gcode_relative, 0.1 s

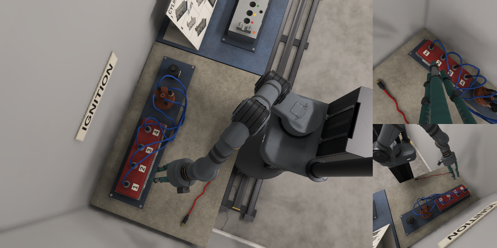R 521 387 1071, 58 27 -77, 81 -17 55, 31. Base. Camera 385 347 2286, 7 -16 -98, -95 -32 -2

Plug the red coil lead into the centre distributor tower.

G91 G1 X-13.3 Y8.4 Z-0.1 A4.5 B3.3 C-2.6 S30.6
